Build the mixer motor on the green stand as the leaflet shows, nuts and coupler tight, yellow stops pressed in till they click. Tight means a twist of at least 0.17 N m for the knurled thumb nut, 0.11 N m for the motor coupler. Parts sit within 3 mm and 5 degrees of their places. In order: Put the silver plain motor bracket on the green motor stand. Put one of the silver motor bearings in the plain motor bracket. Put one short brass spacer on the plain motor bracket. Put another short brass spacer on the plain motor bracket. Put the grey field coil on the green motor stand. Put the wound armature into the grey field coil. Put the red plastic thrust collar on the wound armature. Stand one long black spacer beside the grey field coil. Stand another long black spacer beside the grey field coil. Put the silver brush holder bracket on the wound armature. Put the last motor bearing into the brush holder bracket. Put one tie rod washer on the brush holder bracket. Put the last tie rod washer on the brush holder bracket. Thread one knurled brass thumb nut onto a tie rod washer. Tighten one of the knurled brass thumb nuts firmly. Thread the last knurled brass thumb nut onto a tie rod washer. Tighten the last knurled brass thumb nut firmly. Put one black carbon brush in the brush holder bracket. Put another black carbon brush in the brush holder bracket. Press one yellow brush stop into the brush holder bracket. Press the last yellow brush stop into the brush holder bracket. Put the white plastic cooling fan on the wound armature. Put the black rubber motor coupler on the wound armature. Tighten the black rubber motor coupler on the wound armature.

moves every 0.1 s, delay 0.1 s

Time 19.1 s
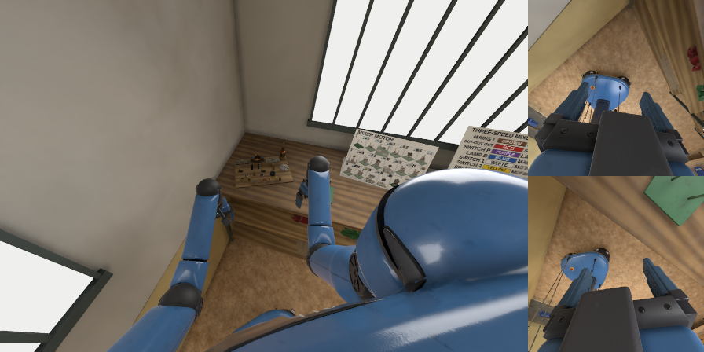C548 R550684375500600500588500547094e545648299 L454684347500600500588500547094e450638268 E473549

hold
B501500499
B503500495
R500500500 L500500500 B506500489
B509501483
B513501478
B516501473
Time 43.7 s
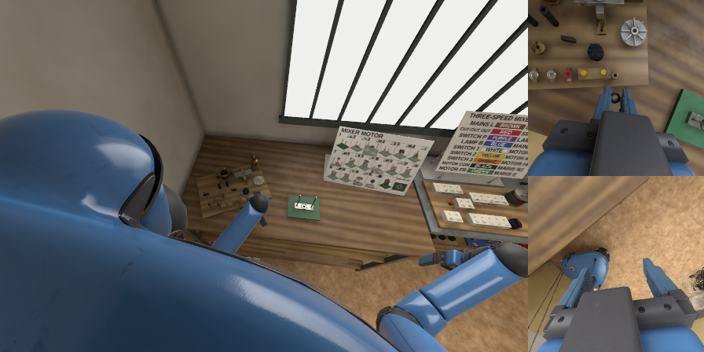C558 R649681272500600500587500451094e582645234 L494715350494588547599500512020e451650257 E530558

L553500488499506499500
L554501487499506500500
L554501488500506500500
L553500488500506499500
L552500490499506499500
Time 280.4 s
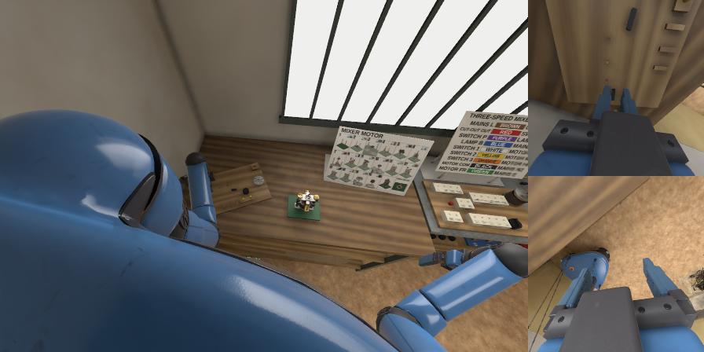C558 R649681272500600500587500451094e582645234 L430714365501600500525500403021e454649289 E530558

L494504499
hold
hold
hold
hold
L500506500
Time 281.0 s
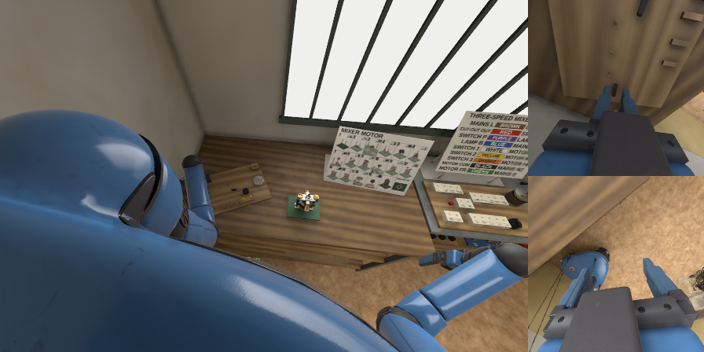C558 R649681272500600500587500451094e582645234 L426717364500600500530500405021e453649289 E530558

L500513500501500500500
L500516500
L500516500
L500513500
L500509500
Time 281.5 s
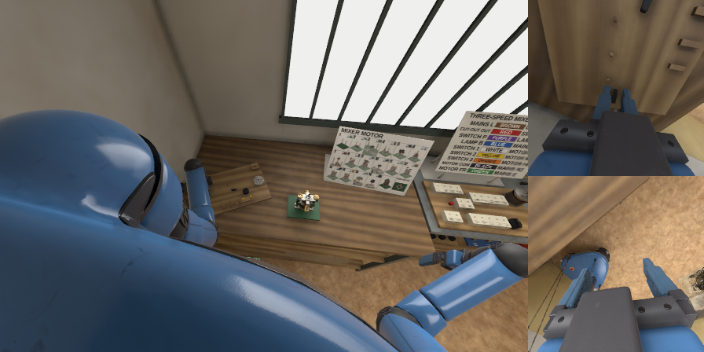C558 R649681272500600500587500451094e582645234 L426723364500600501530501405021e453649290 E530558

hold
hold
L500500500500500500479
hold
hold
hold
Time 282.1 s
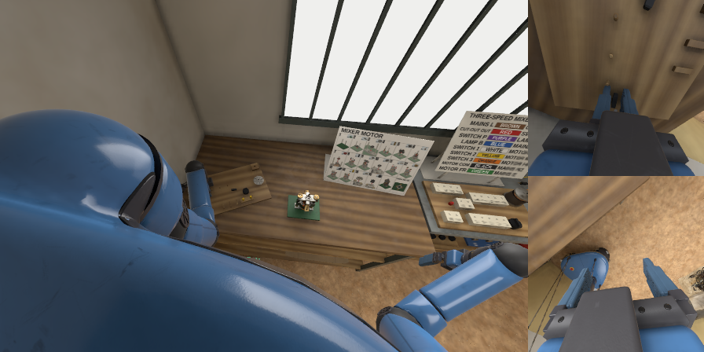C558 R649681272500600500587500451094e582645234 L426726364500600500530500405021e453649291 E530558

hold
hold
L500498500
L500491500
L500484499
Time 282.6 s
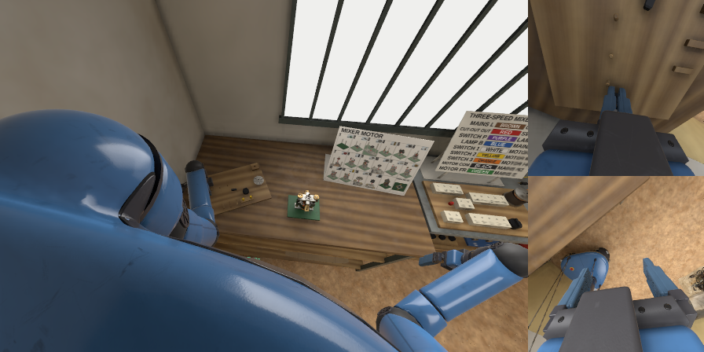C558 R649681272500600500587500451094e582645234 L426726364500600501530501405007e453649291 E530558

L500483499
L500486499
L500492500
hold
hold
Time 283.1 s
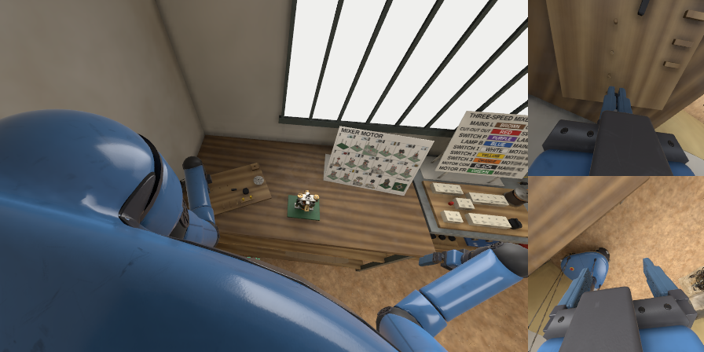C558 R649681272500600500587500451094e582645234 L426718364500600501530501405007e453649289 E530558

hold
L499499500
L501498500
L507494501500498500500
L516490503500495500500
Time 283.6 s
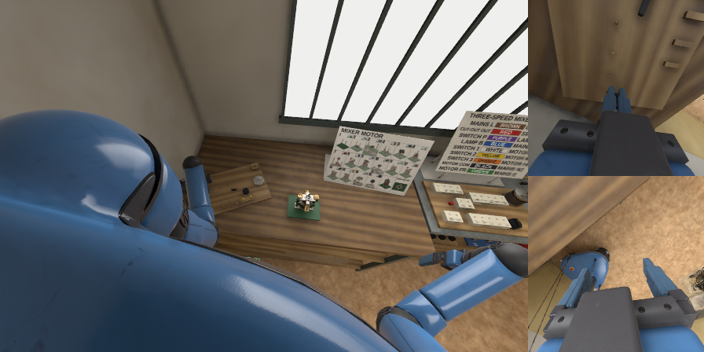C558 R649681272500600500587500451094e582645234 L427718364500600500530500405007e453649289 E530558

L527484504500492500500
L537481503500490500500
L544481500500488499500
L548483498500487499500
L550486496500487499500
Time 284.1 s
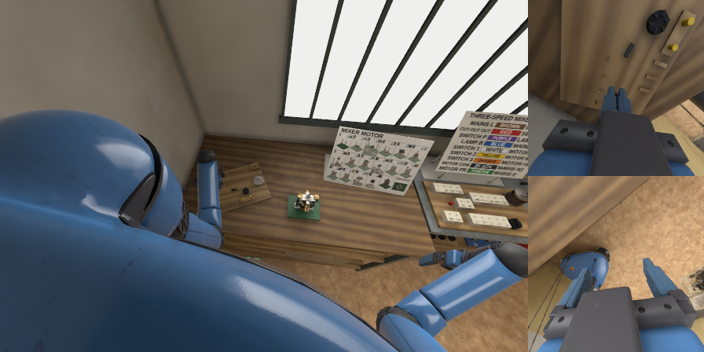C558 R649681272500600500587500451094e582645234 L445709366500600501547501412007e457650286 E530558

L551489494499487499500
L551491493499487499500
L551493494500487499500
L551494495500486499500
L551495497500486499500
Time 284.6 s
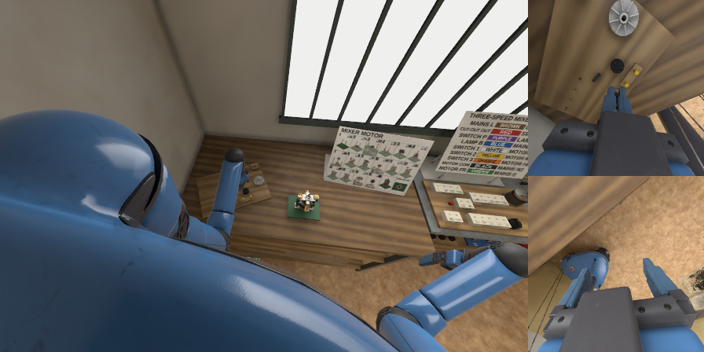C558 R649681272500600500587500451094e582645234 L473703363500600501568501426007e462650284 E530558

L552495498500487499500
L552495499500487499500
L552495501500487499500
L552496503499487499500
L552496505499487500500
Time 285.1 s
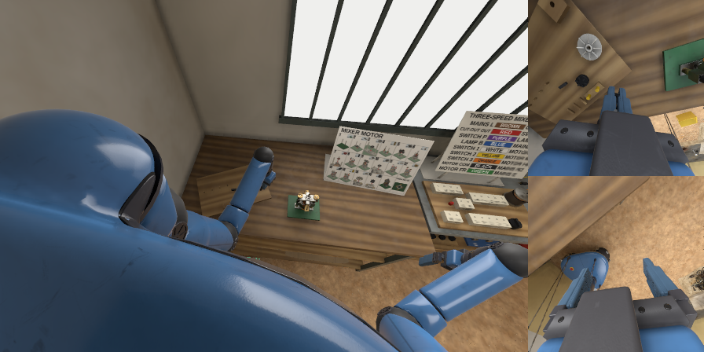C558 R649681272500600500587500451094e582645234 L502701363500600501584500446007e468649289 E530558

L552495506500487500500
L551495507500487499500
L551495507500487499500
L550495507500487499500
L549496507501487499500
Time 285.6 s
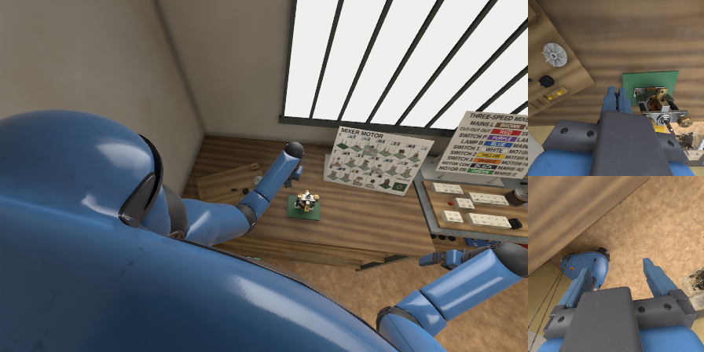C558 R649681272500600500587500451094e582645234 L530698366500600500595500468007e481643301 E530558

L544499504501489499500
L537502500500491499500
L527506494500492499500
L517509489500493500500
L507509488500496500500
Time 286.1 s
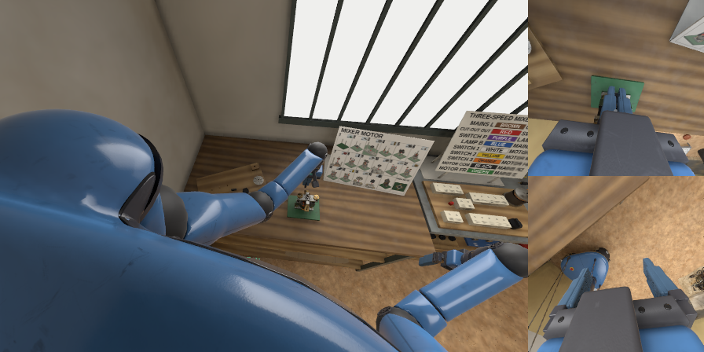C558 R649681272500600500587500451094e582645234 L550700366500600500599500487007e495635308 E530558

L501507489
L499504493
hold
L500500500
hold
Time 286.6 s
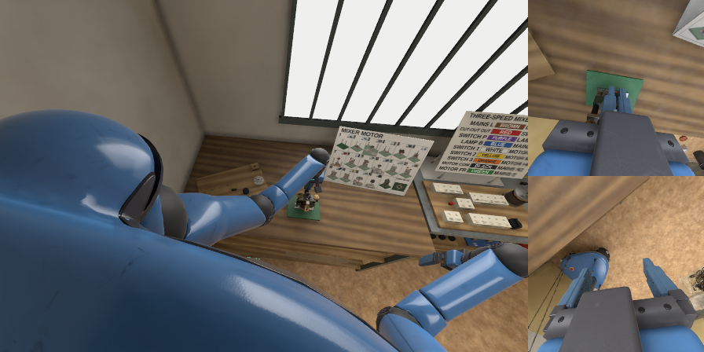C558 R649681272500600500587500451094e582645234 L551703363500600500599500489007e495636306 E530558

hold
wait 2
L500503499500499500500
L500506499
L500505498
L500503497
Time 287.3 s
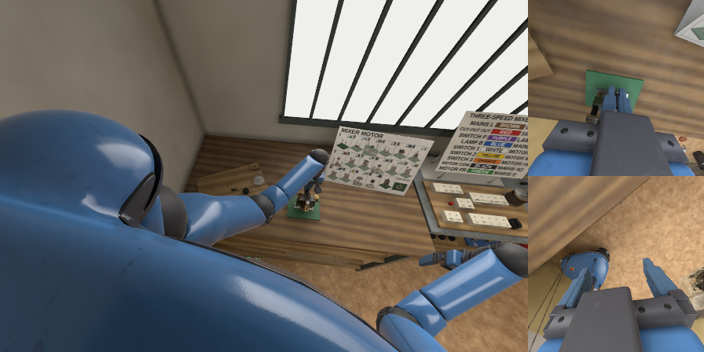C558 R649681272500600500587500451094e582645234 L551704363500600500599500490007e495636306 E530558

L499502496
L499500495
hold
hold
hold
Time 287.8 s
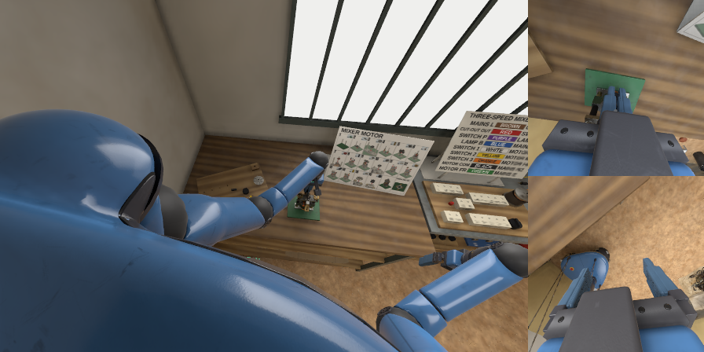C558 R649681272500600500587500451094e582645234 L551705361500600500599500490007e495637305 E530558

hold
L500499497
L499499495
L499499494
L499499495500500500514
L499499497500500500507
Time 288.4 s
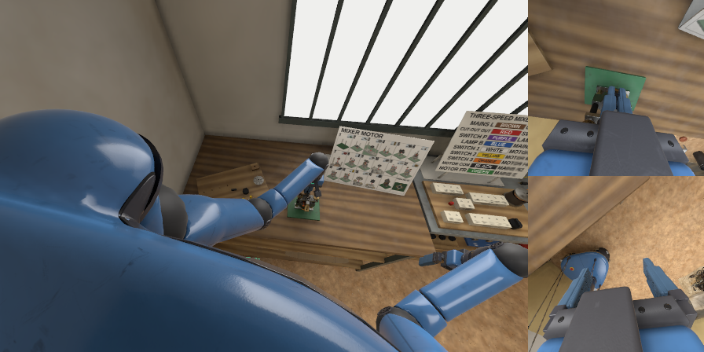C558 R649681271500600500587500451094e582645234 L551705359500600500599500490007e494638303 E530558

hold
L500499499
hold
hold
hold
L500500503
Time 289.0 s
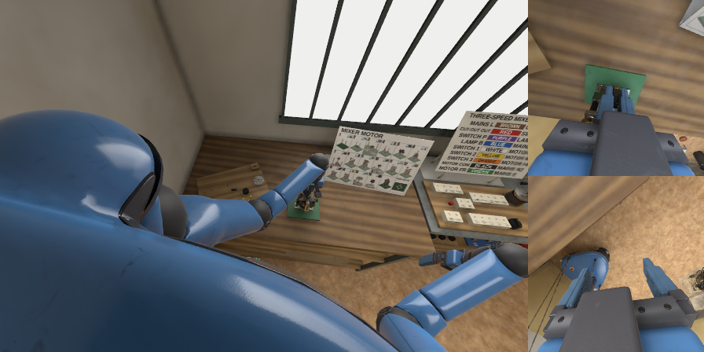C558 R649681272500600500587500451094e582645234 L551705358500600500599500490014e494638303 E530558

L500500506500500500486
hold
hold
hold
hold
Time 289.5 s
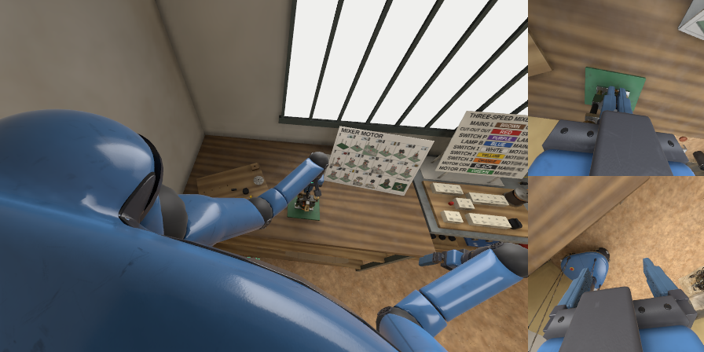C558 R649681272500600500587500451094e582645234 L551705360500600500599500490007e494638304 E530558

L500500497
L499500494500500500511
L499500495
hold
hold
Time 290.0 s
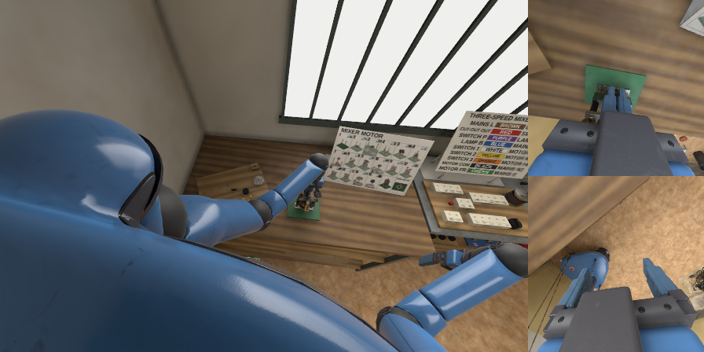C558 R649681272500600500587500451094e582645234 L551705358500600500599500490007e494638303 E530558

hold
hold
hold
hold
L501493509
L501487518500501500500
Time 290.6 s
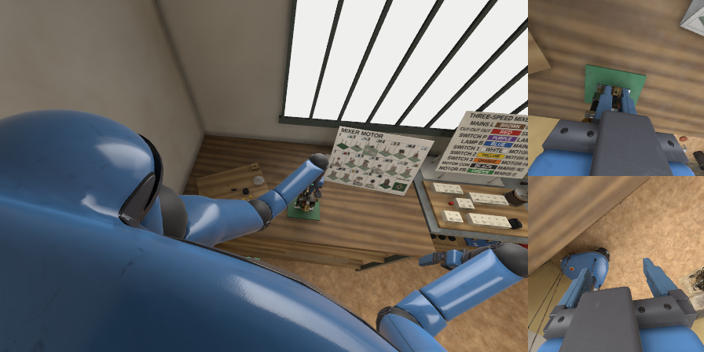C558 R649681272500600500587500451094e582645234 L551705358500600500599500490018e494638303 E530558

L498485523500504500500
L492486523500508500500
L479491519500512500500
L466497512500515500504
L458502507500517500500
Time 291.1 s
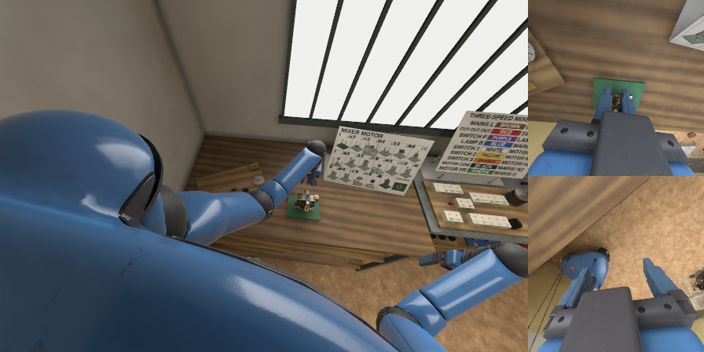C558 R649681271500600500587500451094e582645234 L546698369500600500598500479018e494635309 E530558

L455504505500518500500
L454505503500519500500
L455506502501519500505
L456506501501518501500
L455506501500518501500
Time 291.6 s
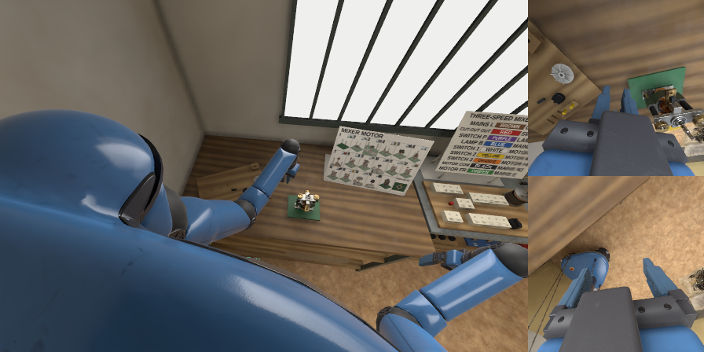C558 R649681272500600500587500451094e582645234 L523701372501600500585499447023e480643303 E530558

L455506502500519501500
L455507501500519500500
L454507501500519500500
L455508501500519501503
L456509501500519501500
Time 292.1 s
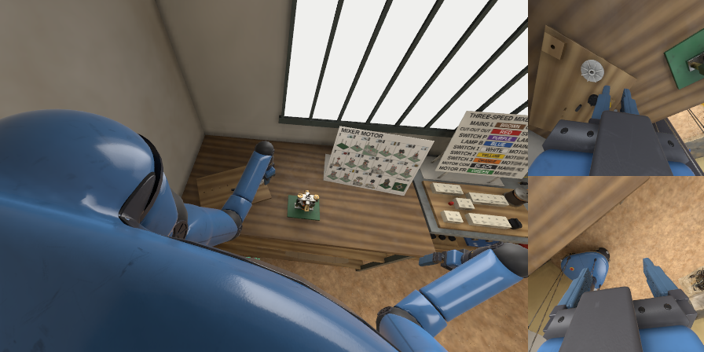C558 R649681272500600500587500451094e582645234 L498704372501600500561500420023e470647297 E530558

L456511501500519500500
L458514500500518500496
L460516499500518501500
L466516498501516501500
L472515498501513501505
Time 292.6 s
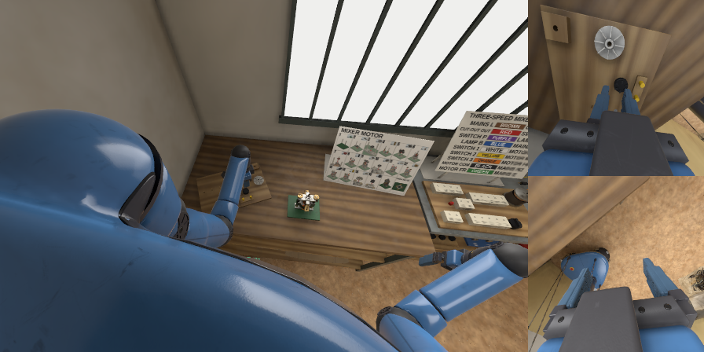C558 R649681272500600500587500451094e582645234 L474711372501600500529499404026e463648293 E530558

L480511498500509501515
L487508499500505500500
L494504499500503500500
L498501499500501500494
hold
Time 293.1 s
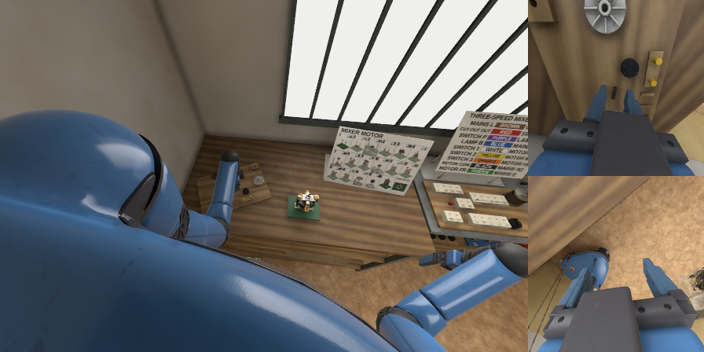C558 R649681272500600500587500451094e582645234 L464717371500600500514500401036e461649292 E530558

hold
hold
hold
hold
hold
L500506501
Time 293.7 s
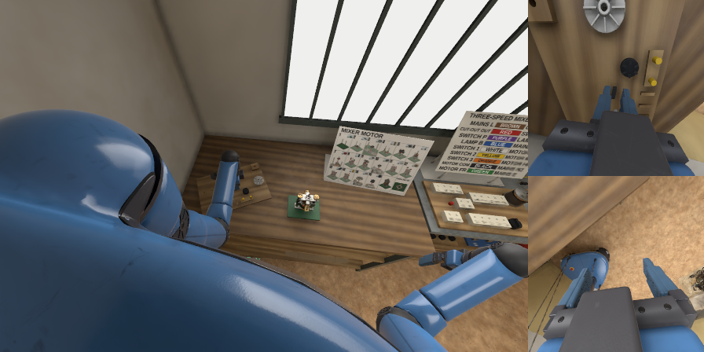C558 R649681272500600500587500451094e582645234 L464717371500600500514500401020e461649291 E530558

L500513501500500501500
L500516500
L500515500
L500512500
L500508500
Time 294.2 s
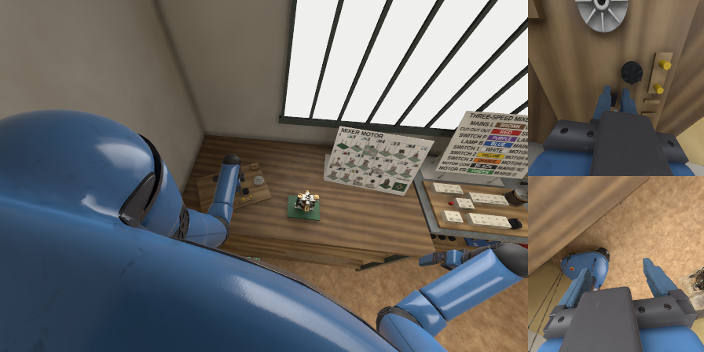C558 R649681272500600500587500451094e582645234 L464724371500600500514500401020e461648293 E530558

L500504500
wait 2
L500499500500500500480
hold
L500500500
hold
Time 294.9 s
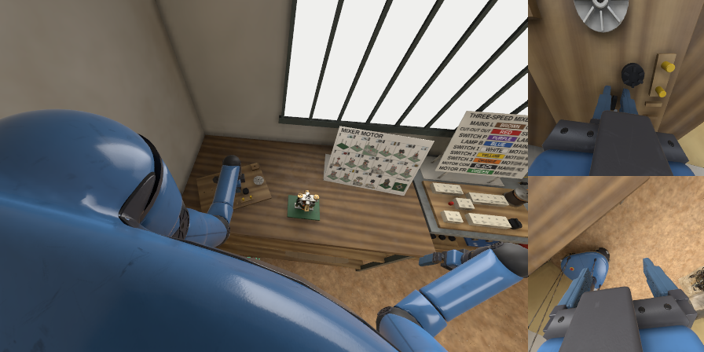C558 R649681272500600500587500451094e582645234 L464725371500600500514500401020e461648293 E530558

hold
hold
L500498500
L500491500
L500484499
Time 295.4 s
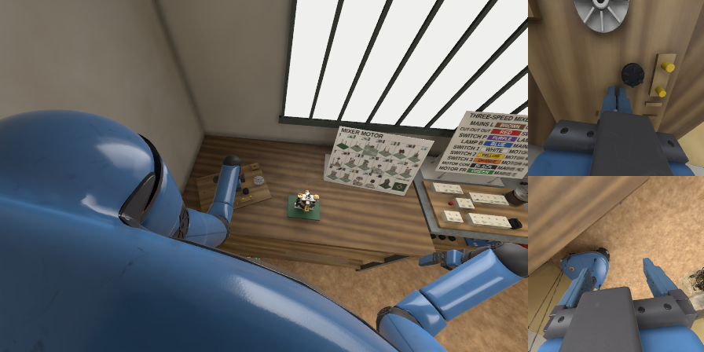C558 R649681272500600500587500451094e582645234 L464725371500600500514500401007e461648293 E530558

L500483499
L500486500
L499492500
hold
L500500500
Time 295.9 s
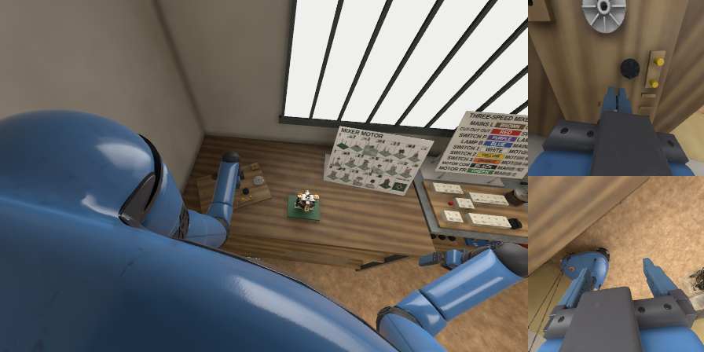C558 R649681272500600500587500451094e582645234 L464718371500600500514500401007e461649292 E530558

hold
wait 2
L508494499500504500500
L518490498500510500500
L526489494500515500500
L530489489500517500500
